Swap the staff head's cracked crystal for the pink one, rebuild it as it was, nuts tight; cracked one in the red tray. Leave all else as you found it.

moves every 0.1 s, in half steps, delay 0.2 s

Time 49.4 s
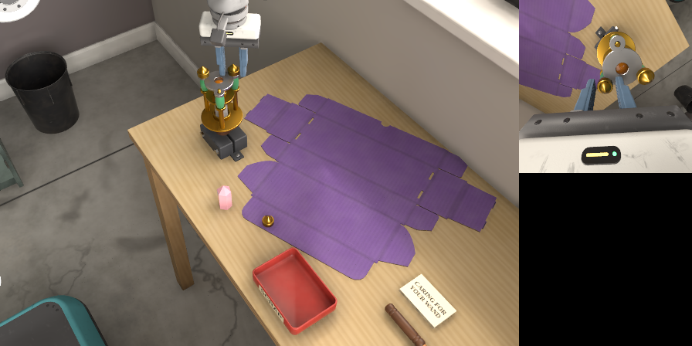C552 R485688462500600500405500530032e413600411

R500498500500440500500
R500500500500392500500
R500498500500382500500
R499500499499382499500
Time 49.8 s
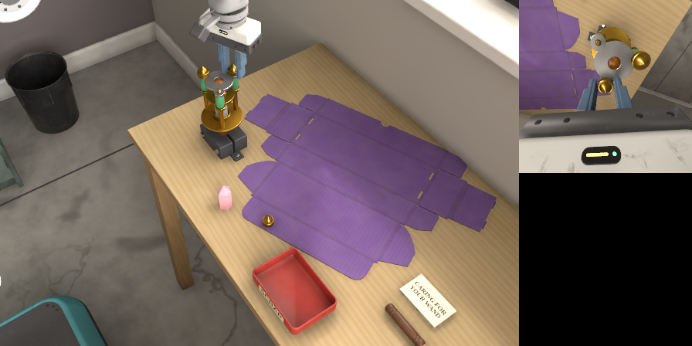C552 R485688462500600500405500532024e413600411

R497500500500382497500
R497500500500380500504
R497498500500380500500
R496498499499382499500
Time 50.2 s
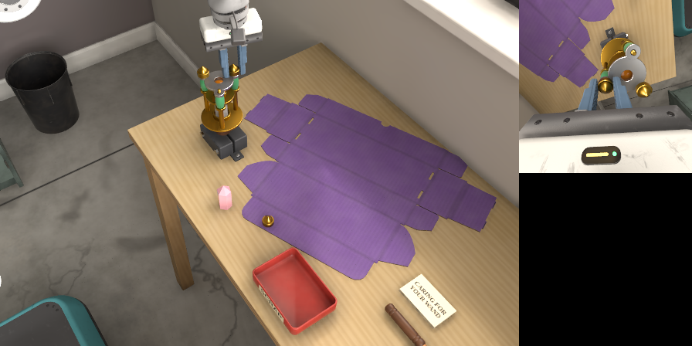C552 R486688462500600500412500452024e413600411

R496498499499382499500
R496498499499382499500
R496500499499382501500
R494500497497382500500
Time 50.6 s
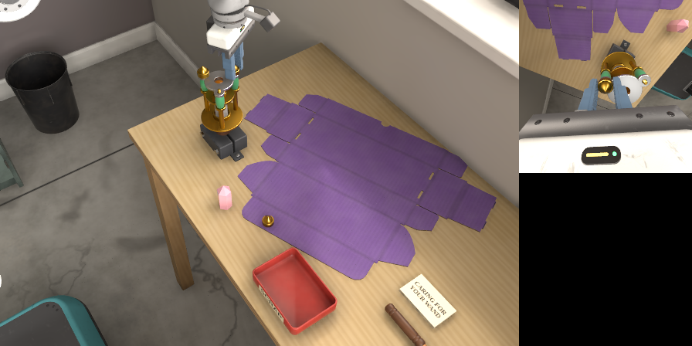C552 R486688462501600500467501406024e413600411

R494498497497380500500
R496500496497380500500
R496500496497382500500
R496500496497382500500
